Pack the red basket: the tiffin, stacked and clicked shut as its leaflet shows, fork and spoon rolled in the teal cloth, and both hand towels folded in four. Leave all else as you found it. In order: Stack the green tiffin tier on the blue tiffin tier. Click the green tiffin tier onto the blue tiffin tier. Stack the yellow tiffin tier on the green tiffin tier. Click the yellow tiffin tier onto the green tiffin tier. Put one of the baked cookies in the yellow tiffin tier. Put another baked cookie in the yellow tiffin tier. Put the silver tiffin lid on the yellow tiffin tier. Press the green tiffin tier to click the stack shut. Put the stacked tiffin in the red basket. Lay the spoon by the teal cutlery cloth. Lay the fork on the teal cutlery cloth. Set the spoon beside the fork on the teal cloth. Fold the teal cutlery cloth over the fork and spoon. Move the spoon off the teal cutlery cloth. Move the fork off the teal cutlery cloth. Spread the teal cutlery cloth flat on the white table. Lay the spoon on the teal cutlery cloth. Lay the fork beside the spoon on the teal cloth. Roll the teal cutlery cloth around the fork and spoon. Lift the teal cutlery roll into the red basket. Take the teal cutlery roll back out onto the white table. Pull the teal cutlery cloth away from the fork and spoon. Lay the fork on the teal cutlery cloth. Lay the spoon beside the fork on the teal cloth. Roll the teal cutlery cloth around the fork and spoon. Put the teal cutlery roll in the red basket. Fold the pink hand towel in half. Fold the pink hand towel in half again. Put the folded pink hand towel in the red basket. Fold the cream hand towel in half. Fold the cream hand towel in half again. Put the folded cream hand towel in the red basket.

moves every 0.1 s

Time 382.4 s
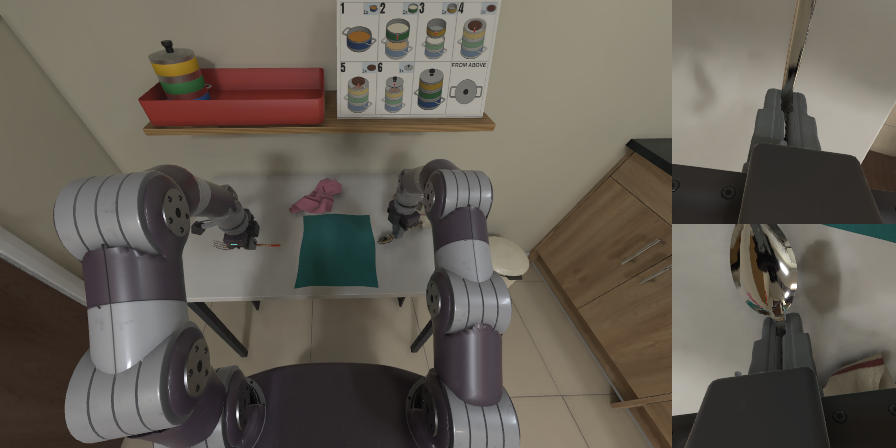C548 R551663385500600500452500588005e551568327 L440645360500597525501525403007e449546293 E500548

R478491488500508500500
R469493484500511501500
R461494480500512501500
R457496478500511500500
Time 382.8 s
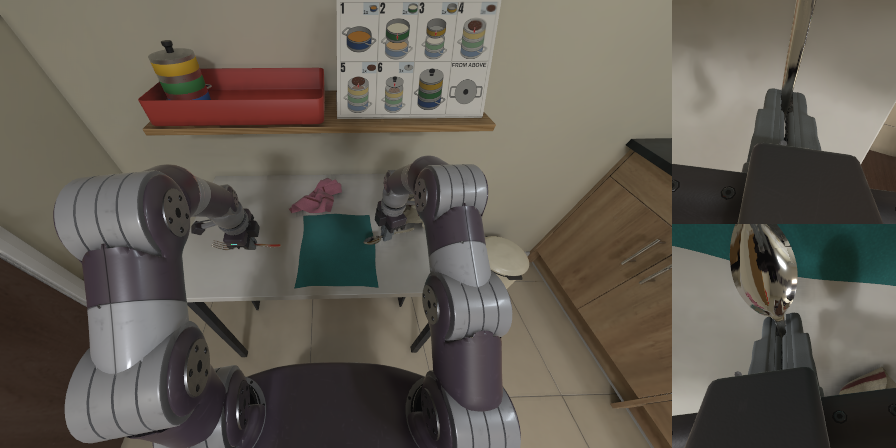C548 R539661379500600501465500594005e544563323 L440645360500597525501525403007e449546293 E500548

R457497479500511500500
R457498480500511501500
R456499480500510501500
R456501480500509501500
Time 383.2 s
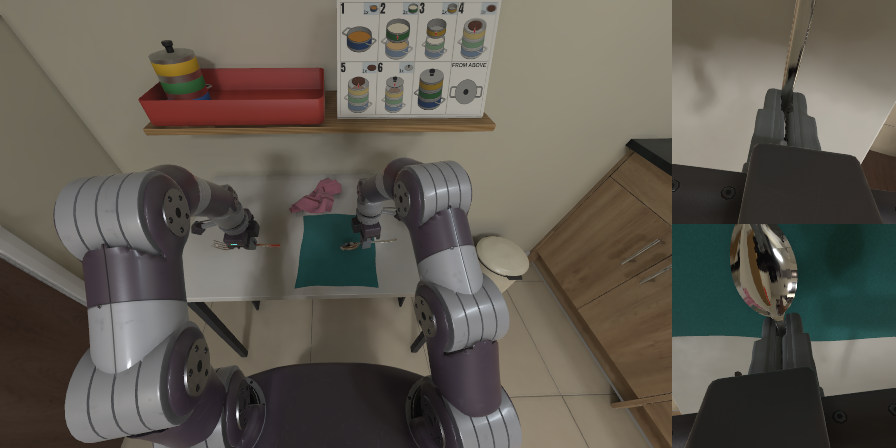C548 R521660370501600501480499598005e535559318 L440645360500597525501525403007e449546293 E500548

R456503481500508501500
R458505482499508501500
R465505485499508501500
R473506489500508501500
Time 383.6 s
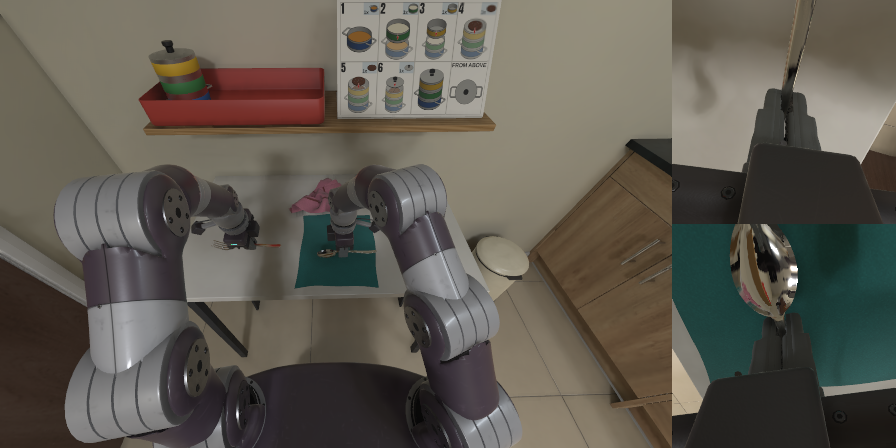C548 R504662363501600500492500600005e526560315 L440645360500597525501525403007e449546293 E500548

R483508493500506501500
R490510496
R495509498500501500500
R499506499
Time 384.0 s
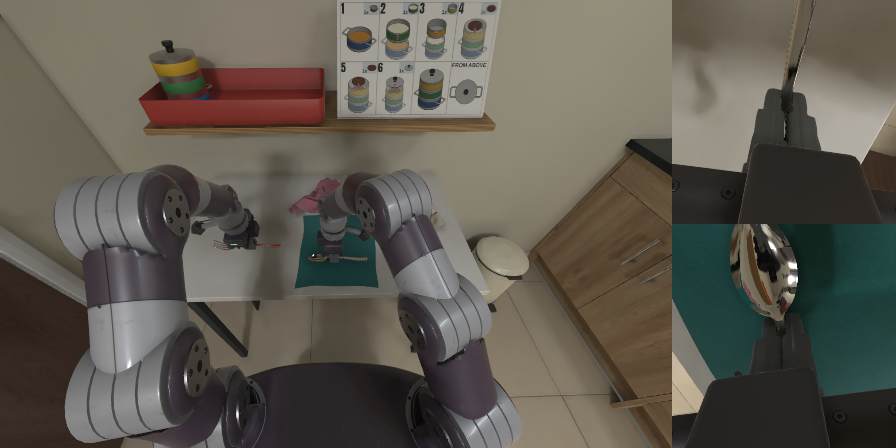C548 R499666361501600500498500600005e522562315 L440645360500597525501525403007e449546293 E500548

R500503500
hold
hold
R501499499
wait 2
R501499499
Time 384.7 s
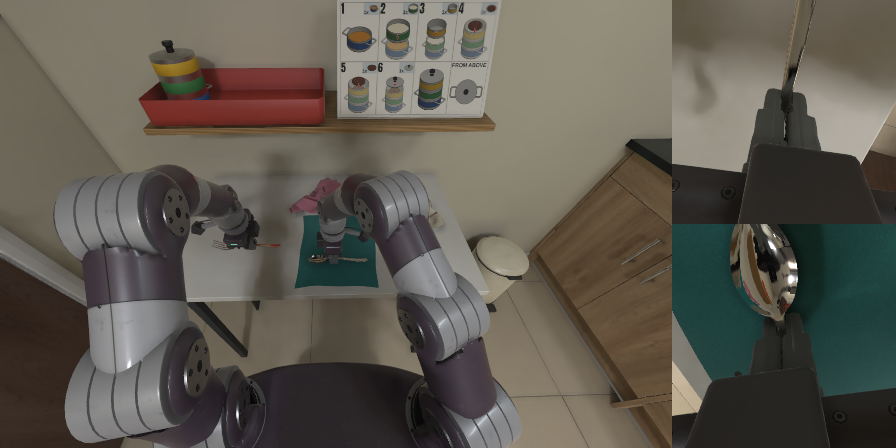C548 R499667361501600500498500600005e522563316 L440645360500597525501525403007e449546293 E500548

R502499499
hold
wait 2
R500500499
R499502499
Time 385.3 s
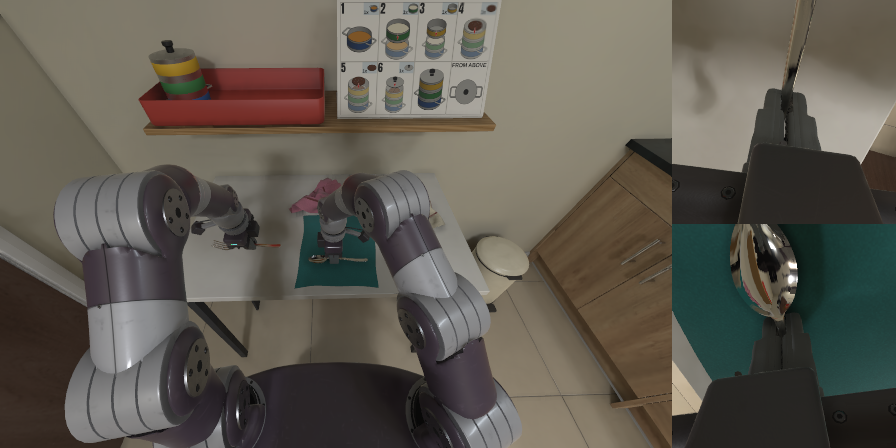C548 R499667361501600500498500600005e522563316 L440645360500597525501525403007e449546293 E500548

R498503499500501501500
R499503499500501501515
hold
R500500499
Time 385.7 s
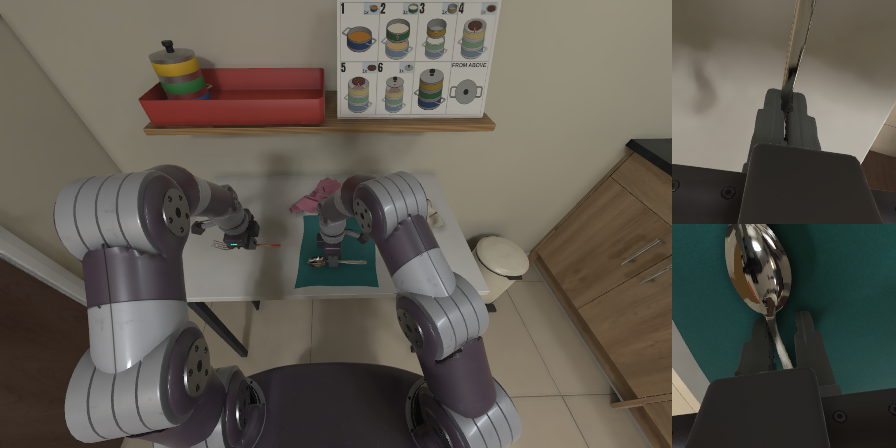C548 R499669361500600500499500600020e522564316 L440645360500597525501525403007e449546293 E500548

hold
hold
hold
R501493499 L501499499
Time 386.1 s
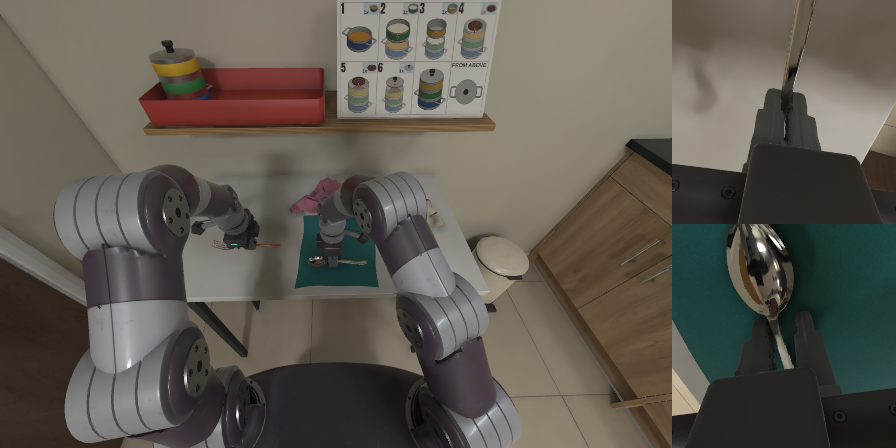C548 R498669361500600500499500600020e521564316 L440645360500597525501525403007e449546293 E500548

R502487499500500500504
R502480499 L503500499
R503477498500499500503 L504501499
R506479498 L506502499
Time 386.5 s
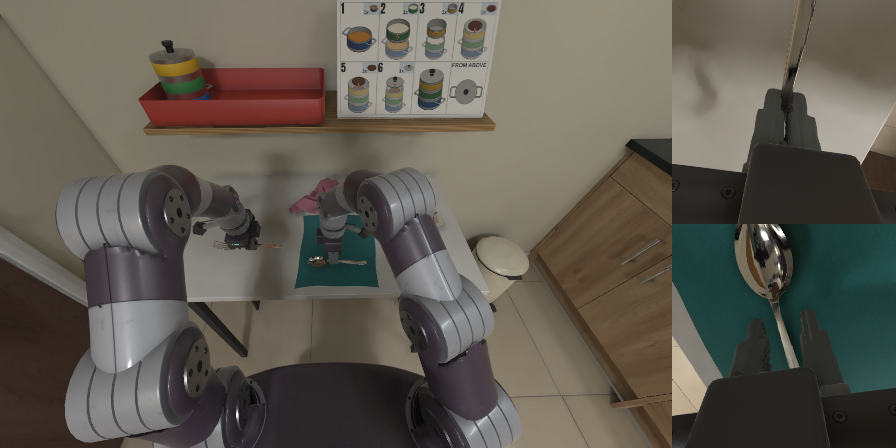C548 R499662361500600500499500600027e523559314 L441646360500597525501525403007e450546294 E500548

R510485496500500500503 L509502499
R521488492 L516503499
R533490488500500500504 L522504500
R543492485 L529505500
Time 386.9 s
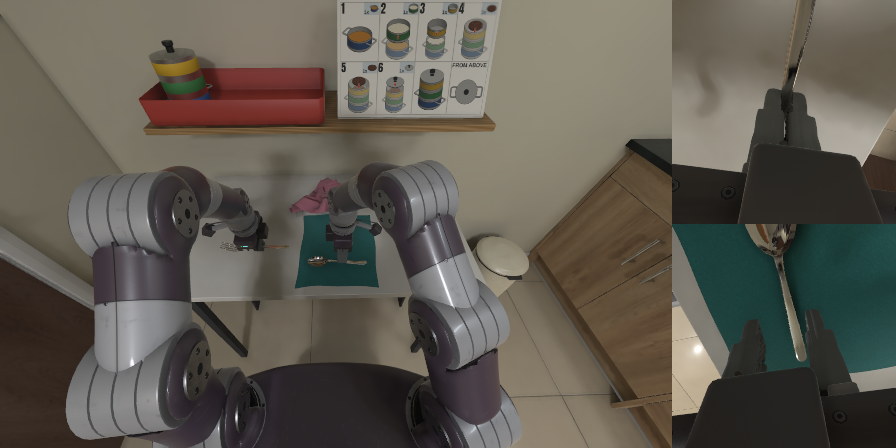C548 R507656358500600500499500600034e529554310 L447647361500597525501525403007e452547294 E500548

R547495484 L533506500
R545497485 L534506500
R541498486500500500504 L535507500
R537499487 L538508500
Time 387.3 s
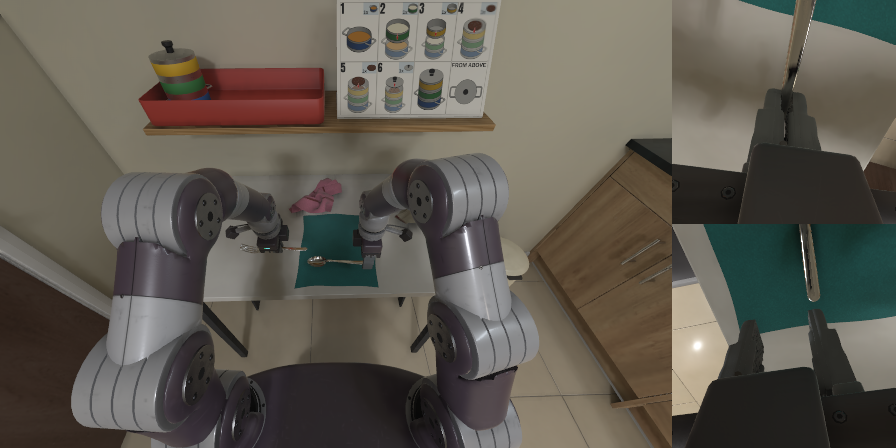C548 R525655353499600501499499600038e538548306 L460650361499597524501524403007e457548297 E500548

R536499489 L540508500
R532499490 L541508500
R527500492 L542509500
R518500494 L541508500
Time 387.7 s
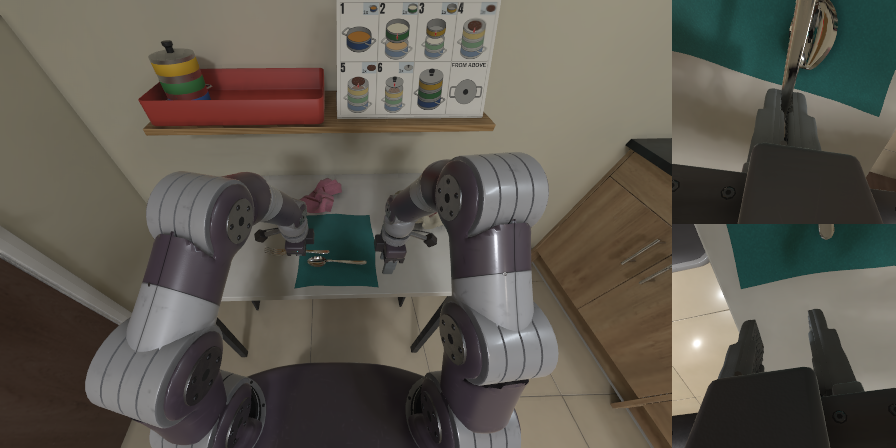C548 R537655350499600501499499600038e545546303 L475654362499597524501524403007e465551299 E500548

R510500496 L538507500
R505500497 L536506500
R503500498 L535506500
R502501499 L534506500
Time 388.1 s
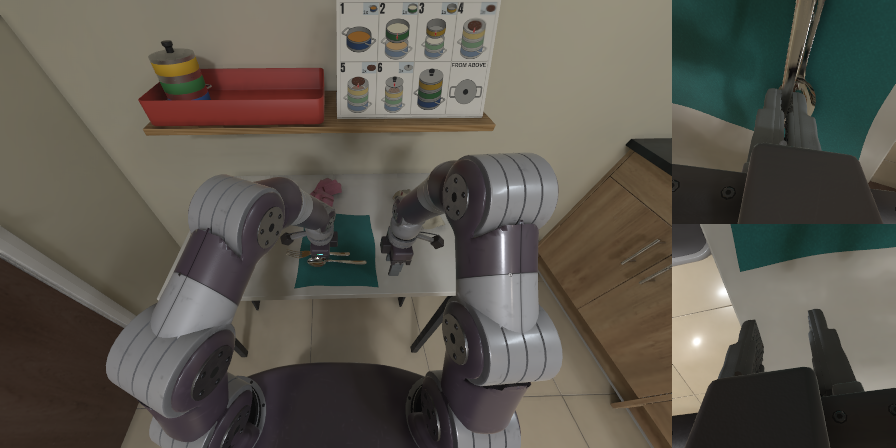C548 R541655348499600501499499600038e546546303 L493657362499597524501524403007e473555302 E500548

R501502499 L532505500500500500500
L526503500
R500501499 L518502499
L509500499
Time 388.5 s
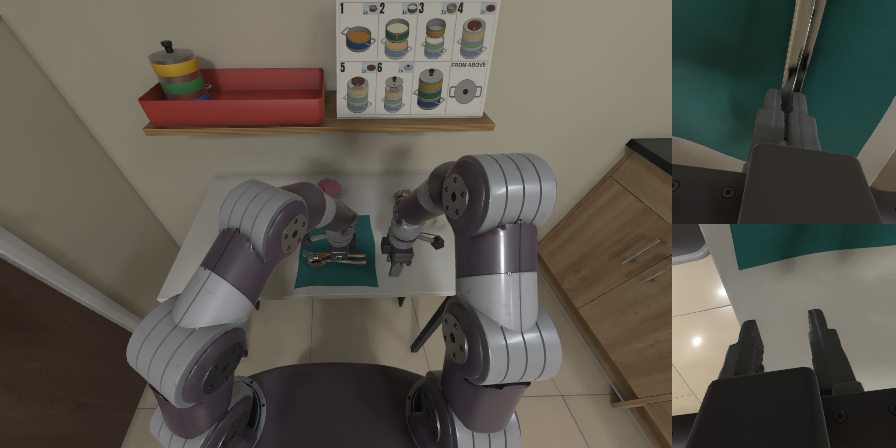C548 R542656348499600501499499600038e546546303 L504659362499597524501524403007e480558303 E500548

hold
R499499499
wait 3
R499499499
R498499499 L499500500
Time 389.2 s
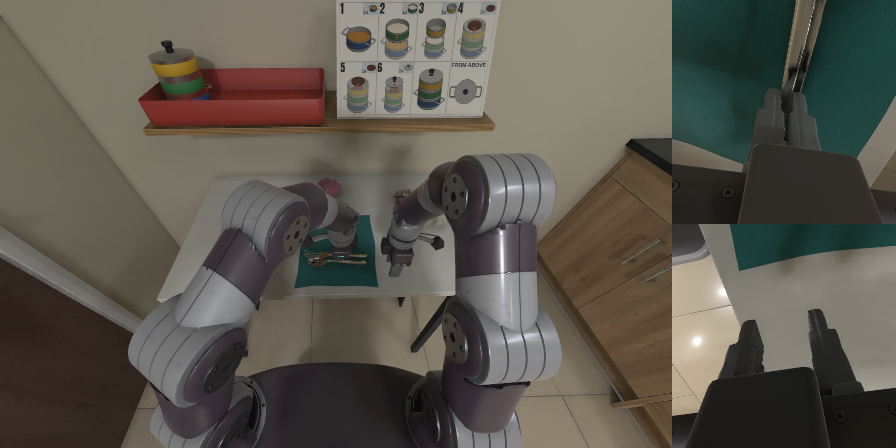C548 R542656348499600501499499600038e546546303 L505659362499597524501524403007e480558303 E500548

hold
L499499499
hold
hold
L500502498
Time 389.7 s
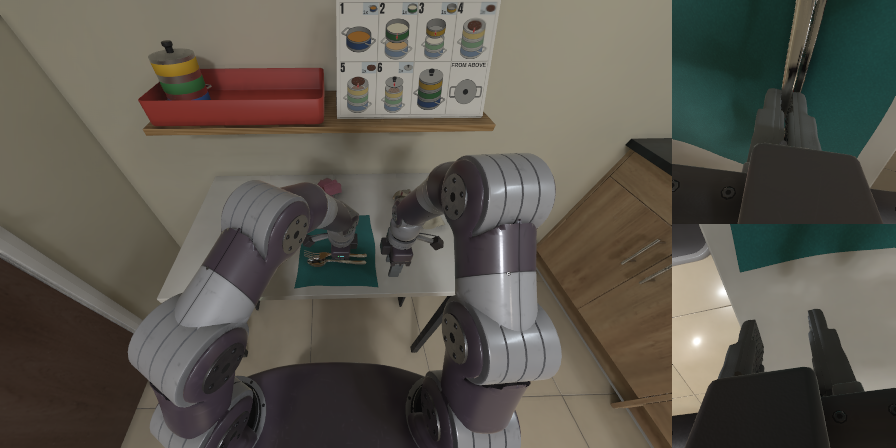C548 R541656348499600501499499600038e546546303 L504660363499597524501524403007e480558304 E500548

L500504496
L500505495
L500504495
L500502496
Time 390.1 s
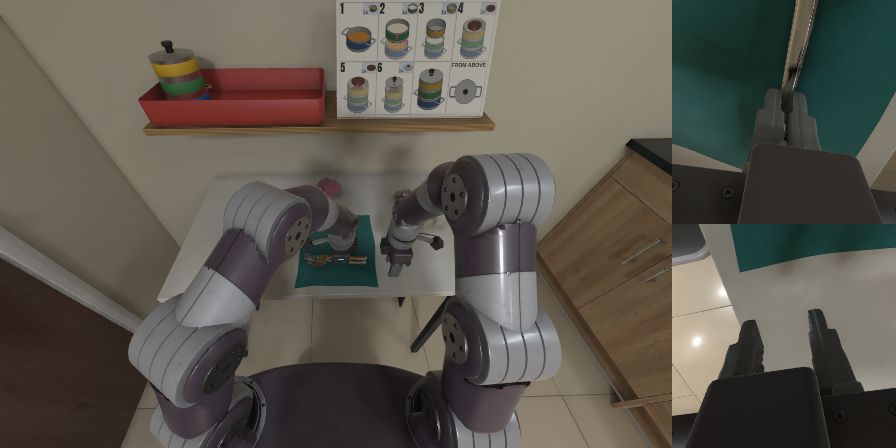C548 R541656348499600501499499600038e546546303 L505662361499597524501524403007e480559304 E500548

L500500498500500499500
hold
hold
hold
L500500499
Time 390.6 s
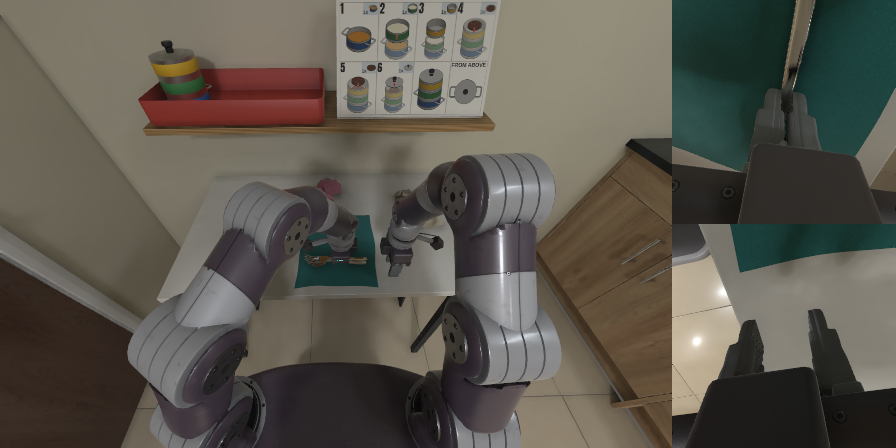C548 R541656348499600501499499600038e546546303 L505662361500597524501524403007e480559303 E500548

L500501499
L499501499
L499501499
L499501499
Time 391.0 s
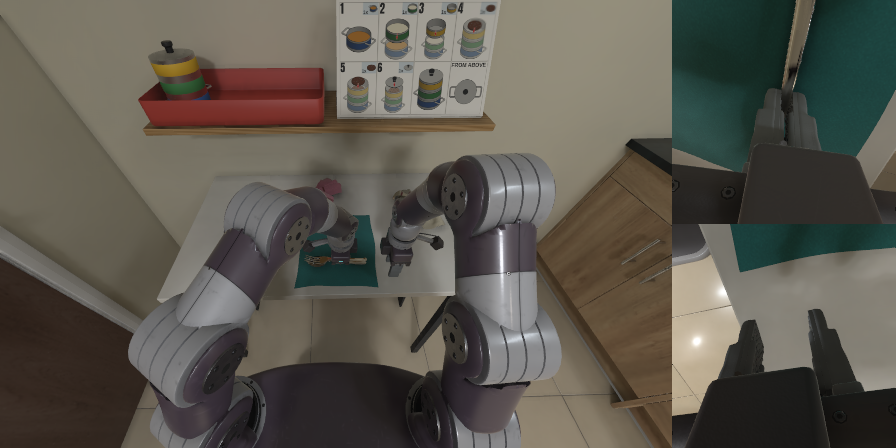C548 R541656348499600501499499600038e546546303 L505663361500597524501524403007e480559304 E500548

L500501499
L500501500
L500501499
L499501499
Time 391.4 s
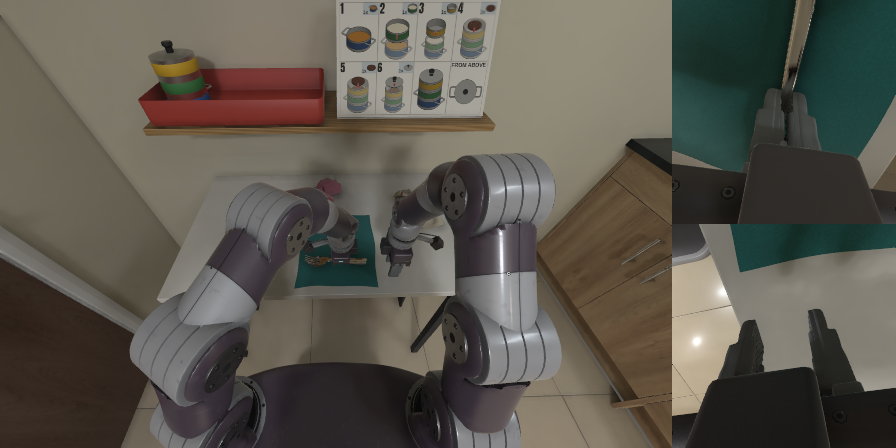C548 R541656348499600501499499600038e546546303 L505664361500597524501524403007e481560304 E500548

L499501499
hold
hold
hold
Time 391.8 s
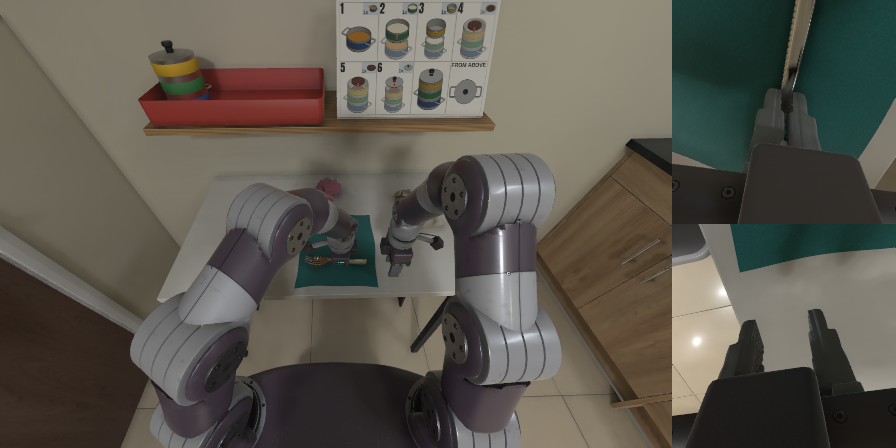C548 R541656348499600501499499600038e546546303 L505664361500597524501524403007e481560304 E500548

L500499499500500500515
hold
hold
hold
